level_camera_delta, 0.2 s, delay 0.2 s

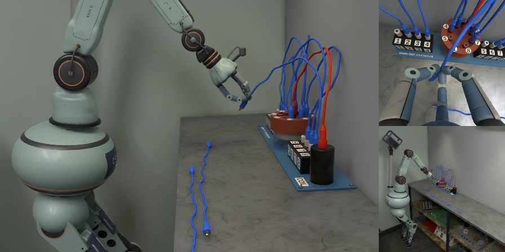R 171 270 1374, 65 76 -1, -30 24 -92, 1, tips 0 -13 147, 5 4 146, -5 4 143. Base. Camera 432, -1 25 97, 100 5 0

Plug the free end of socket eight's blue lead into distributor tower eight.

R525475467481488467509t500519489i478486483m515490489
